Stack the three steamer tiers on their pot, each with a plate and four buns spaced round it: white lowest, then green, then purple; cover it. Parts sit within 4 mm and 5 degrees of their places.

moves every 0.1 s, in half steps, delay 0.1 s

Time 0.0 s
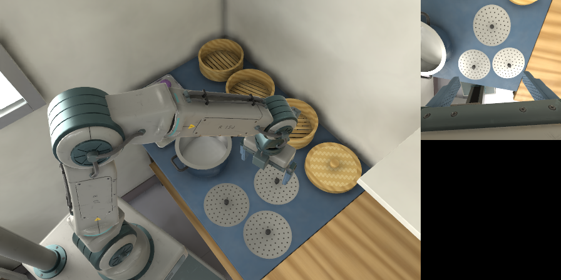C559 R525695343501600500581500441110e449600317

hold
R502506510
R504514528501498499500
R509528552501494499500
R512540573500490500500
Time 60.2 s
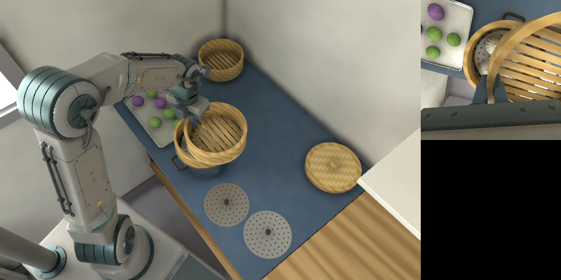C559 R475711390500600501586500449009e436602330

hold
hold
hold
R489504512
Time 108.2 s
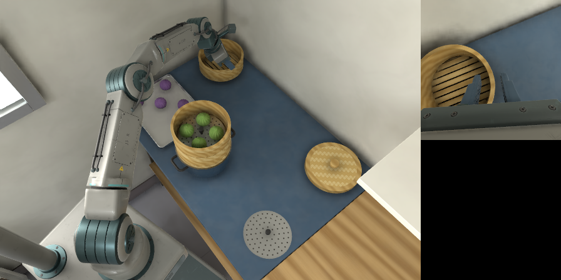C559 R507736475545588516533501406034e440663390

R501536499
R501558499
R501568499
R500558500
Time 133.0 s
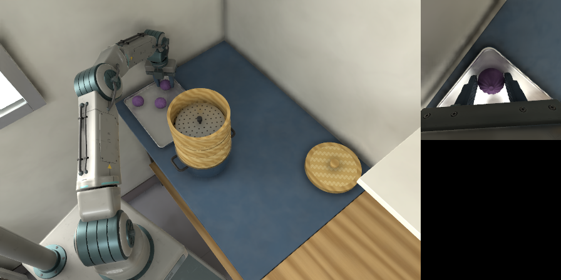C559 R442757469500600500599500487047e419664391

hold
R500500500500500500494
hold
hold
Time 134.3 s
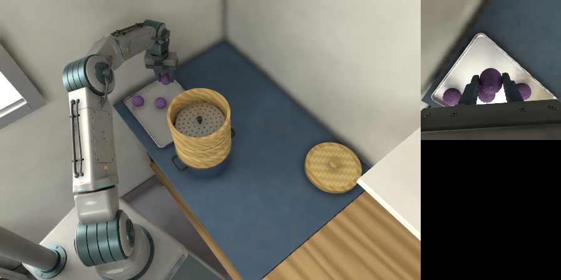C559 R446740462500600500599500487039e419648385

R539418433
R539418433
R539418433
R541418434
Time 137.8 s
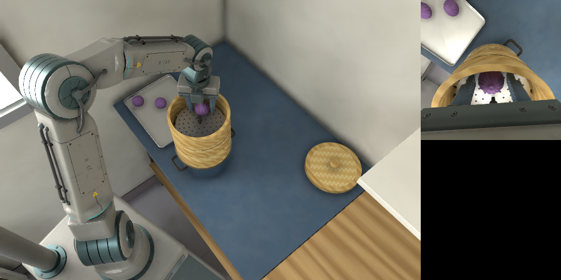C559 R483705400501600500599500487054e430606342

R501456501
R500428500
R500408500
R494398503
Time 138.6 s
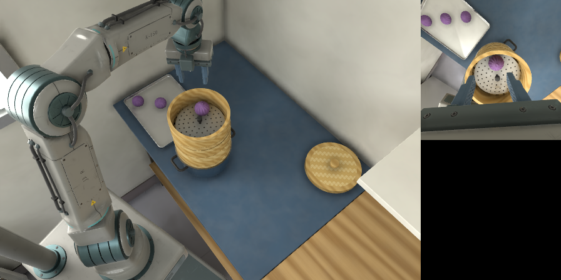C559 R478673404501600501599499486054e430602331

R423514557e472512528
R425544556e473516535
R432562551e475518537
R438572544e474518541
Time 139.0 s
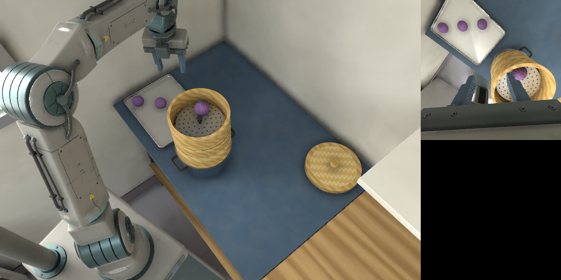C559 R462677415501600500599499486054e424604336

R442578542
R444580541
R445582539
R447582541
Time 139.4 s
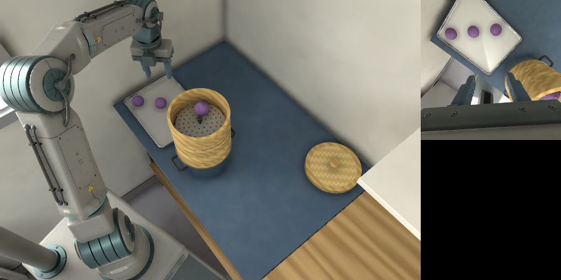C559 R449694425501600500599499487054e419609346

R447582541
R447580541
R447580541e468544547
R445580539e467548548
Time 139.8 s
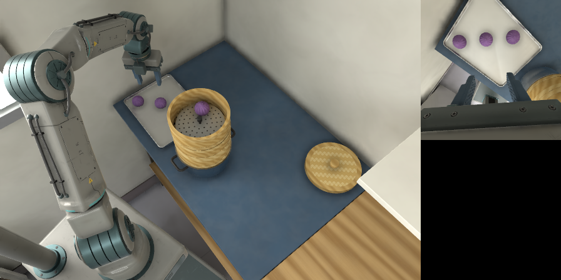C559 R437712434500600500599500487054e414616356

R445582539e470550548
R447580541
R448580539
R449576538
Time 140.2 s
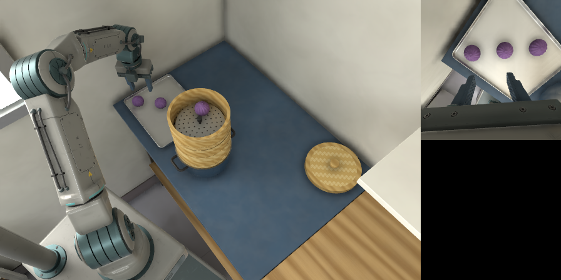C559 R426730442500600500599500487054e407627367

R453570533
R466552526
R477534517
R490514508
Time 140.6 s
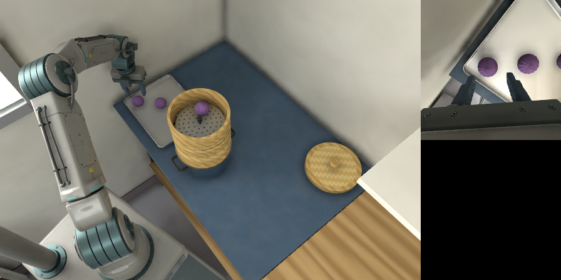C559 R417743449500600500599500487054e403638375

hold
R500498500
hold
R500502500
R500514500
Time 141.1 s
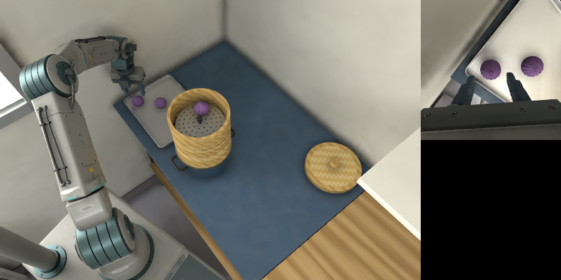C559 R416744450500600500599500487054e402640376

R501526499
R500540500
R500548500
R500542500e492524512
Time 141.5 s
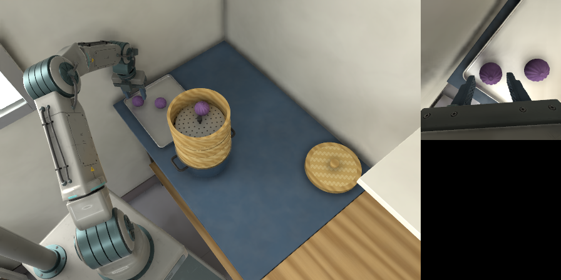C559 R416751450500600500599500487054e402643378

R501528499500500500492
R501516499
R500508500
hold
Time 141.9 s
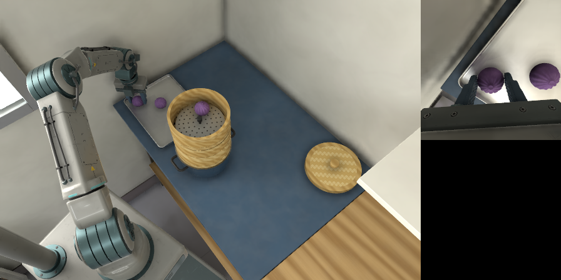C559 R416757450500600500599500487046e401647380

hold
R500500500500500500496
hold
R501500499500500500493
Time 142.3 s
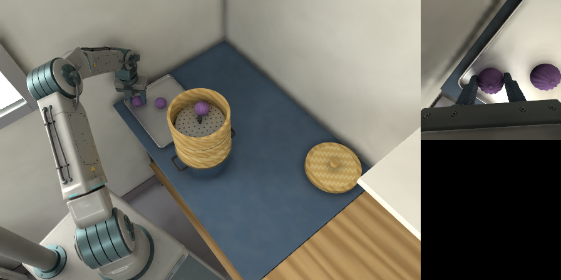C559 R416757450500600500599500487044e401647380

hold
hold
R500500500
hold
hold
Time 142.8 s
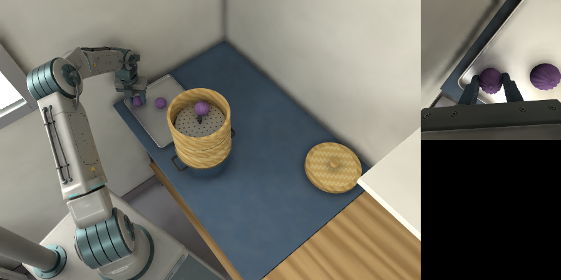C559 R416757450500600500599500487039e401647380

R501484499
R504464496
R513440485
R521424474
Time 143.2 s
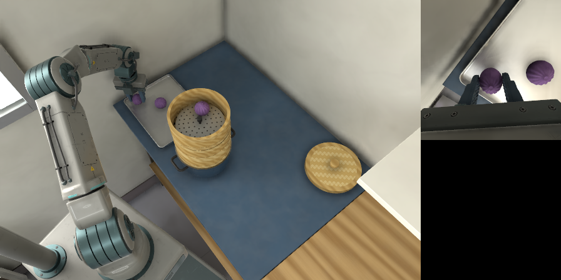C559 R416752449500600500599500487039e401644379

R532414462
R539414454
R544416451
R544418448500500500500e517438443
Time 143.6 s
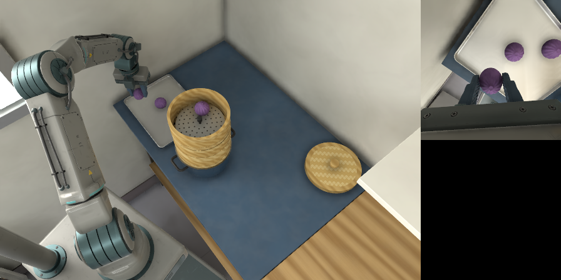C559 R424734440500600501599500487039e405630369

R546420447e517442443
R546420447e521446441
R547420448
R547420448
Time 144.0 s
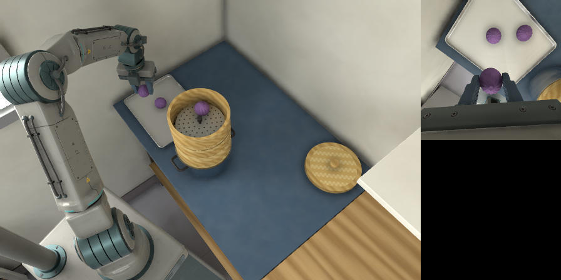C559 R434717429500600501599500487039e410617357

R547420445
R550424442
R551428441
R554434438
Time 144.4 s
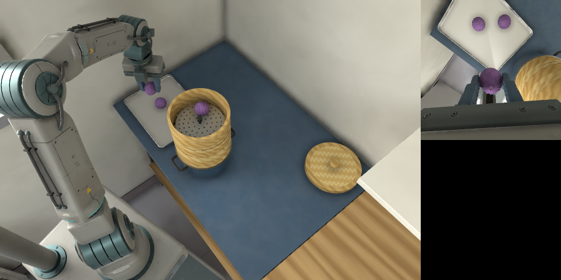C559 R444700417500600501599500487039e416607342

R559440435
R562448432
R563458428
R566470425
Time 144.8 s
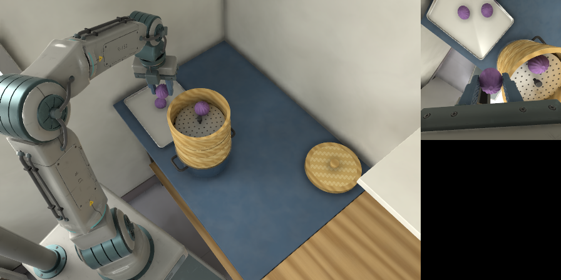C559 R457687402500600501599500487039e424601327

R569484422
R570494423
R566502428
R558506434
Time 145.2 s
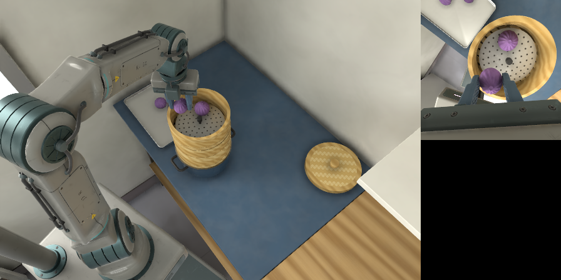C559 R472684386500600501599500487039e431598314

R540514453
R524520473
R511514491
hold
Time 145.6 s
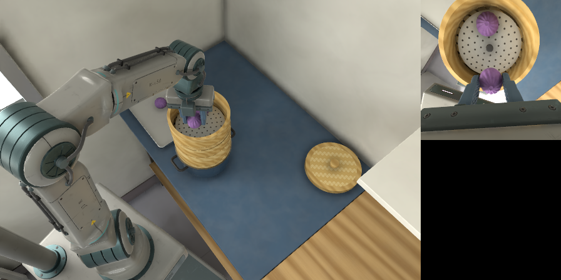C559 R480688377500600501599500487039e434597309

hold
R499500501
hold
hold
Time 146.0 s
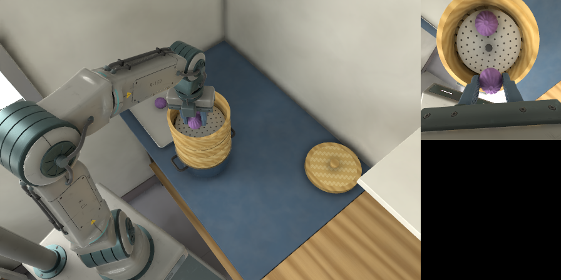C559 R480688377501600501599499487039e434597309

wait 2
R499500501
hold
R500500500
hold
R501510499
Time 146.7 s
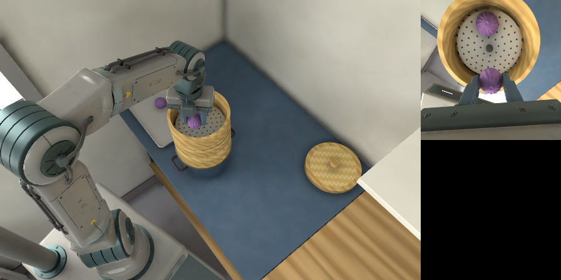C559 R480688377501600501599499487039e434597309

R501530499
R501550499
R500564500
R500562500e487508547
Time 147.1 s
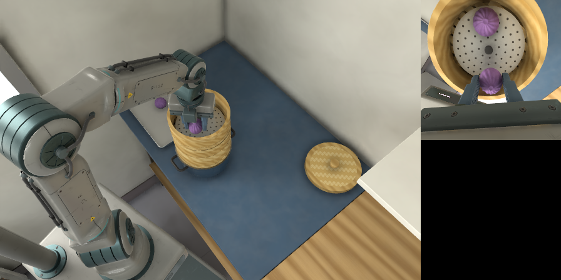C559 R480696377501600501599500487039e433598313

R500548500
R500528500
R501512499
R501504499500500500515
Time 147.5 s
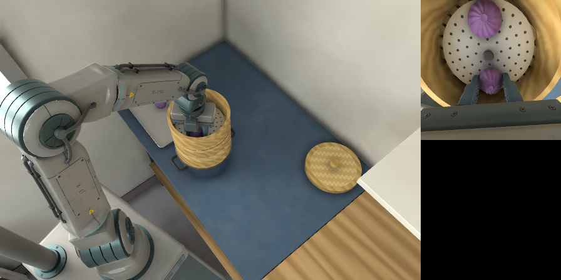C559 R480705377500600500599500487039e431599321

hold
hold
hold
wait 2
R500480500
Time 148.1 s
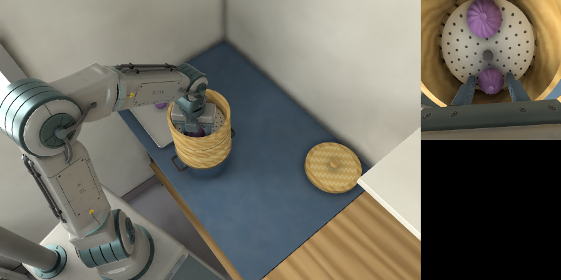C559 R480705377500600500599500487054e431599321

R499454501
R497424506
R495402512
R493396526500502500500
